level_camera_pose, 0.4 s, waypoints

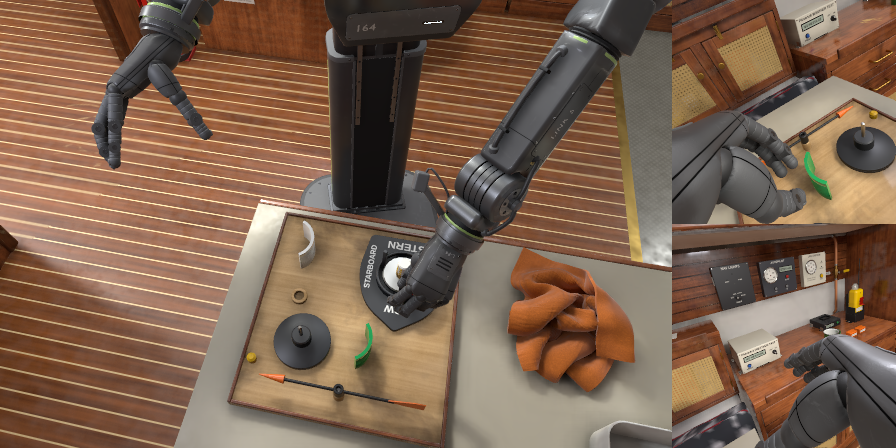R -197 430 375, 29 63 -71, -89 -10 -45, 81, tips 13 -10 103, 18 89 104, 3 90 105, -11 90 102, -24 88 86. L 84 690 318, -35 93 9, 34 4 94, 18, tips 12 -24 104, 20 -55 106, 6 -55 105, -8 -34 56, -18 -33 50. Base. Camera 842, -1 85 53, 100 1 0
R451608344529563429411490455081t500500500i500500500m500500500r500500500l500500500 L521672330465593509534504594018t500500500i500500500m500500500r500500500l500500500 B500500500

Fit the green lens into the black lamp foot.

R451608344530563428411490455081 L517673326463592493488502599018m499501500
